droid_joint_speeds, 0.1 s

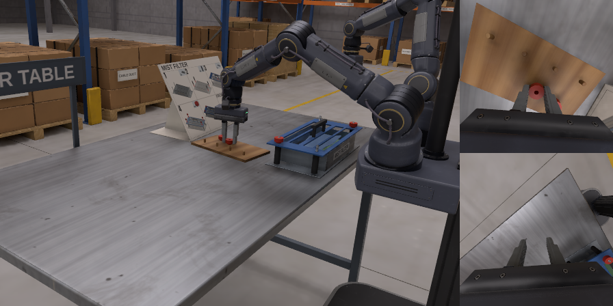R joints 10 10 -15 98 -17 65 -73, 390 -414 192, 0 0 -100, -82 57 0, 39. L joints -4 62 5 61 -28 62 -57, 619 144 26, 0 1 -100, 97 22 0, 28. Torso joints 540. Base. Camera -144 1409 491, 49 -81 -33, -85 -53 5

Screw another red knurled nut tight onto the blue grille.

[0.00, 0.00, 0.00, 0.01, 0.00, 0.00, 0.00, 0.65, -0.05, -0.18, 0.02, 0.06, 0.03, 0.14, 0.01, 1.00, 0.001, 0.000, 0.000, 0.00]
